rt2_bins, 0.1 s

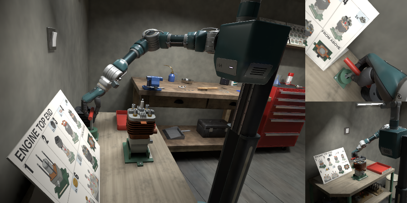R 641 -150 918, -4 0 -100, 96 26 -4, 5, tips 16 35 124, 21 58 126, 3 52 125, -13 49 122, -28 52 109. Base. Camera 574 645 1265, -26 -92 -30, -97 23 12

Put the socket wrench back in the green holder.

0 128 128 128 128 128 128 231 128 128 128 128 128 128 128 128 128 128 128 128 128 128 128 128 128 128
